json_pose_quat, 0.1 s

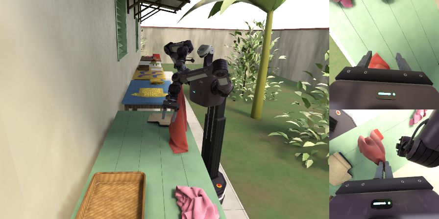R 361 29 1310, 29 24 -93, 70 60 38, 5. L 530 167 1077, 30 15 -94, 45 -89 0, 70. Base. Camera 1248 1240 1625, -51 -79 -35, -85 53 3
{"right": {"position": [0.361, 0.029, 1.310], "rotation": [0.081, 0.410, 0.892, 0.174], "gripper": 0.005}, "left": {"position": [0.530, 0.167, 1.077], "rotation": [0.040, -0.959, -0.226, -0.167], "gripper": 0.070}, "base": [0.000, 0.000, 0.000]}

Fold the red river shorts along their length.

{"right": {"position": [0.360, 0.029, 1.311], "rotation": [0.081, 0.410, 0.892, 0.175], "gripper": 0.004}, "left": {"position": [0.548, 0.186, 1.087], "rotation": [0.041, -0.958, -0.227, -0.168]}}
